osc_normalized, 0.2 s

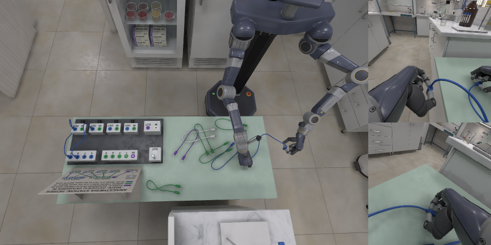R 689 -115 746, -6 22 -97, 97 26 0, 2, tips 17 34 106, 18 57 108, 7 45 62, -10 43 56, -22 42 51. L 632 105 820, 16 -62 -77, -97 -25 0, 3, tips 18 -33 107, 20 -57 108, 7 -45 63, -10 -43 56, -22 -42 50. Base. Camera 897 -564 1963, -36 4 -93, 1 100 4

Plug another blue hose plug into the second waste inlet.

[0.000, -0.004, -0.044, 0.000, 0.000, 0.000, 1.00, -0.001, -0.022, 0.003, -0.002, 0.016, 0.008, 0.000, 0.000, 0.007, 0.000, 0.000, 0.000, 0.000, 0.000, 0.000, 0.000, 0.000, 0.000, 0.000, 0.000, 0.000, 1.00, 0.000, 0.000, 0.000, 0.000, 0.000, 0.000, 0.000, 0.000, 0.000, 0.000, 0.000, 0.000, 0.000, 0.000, 0.000, 0.000, 0.000, 0.000]
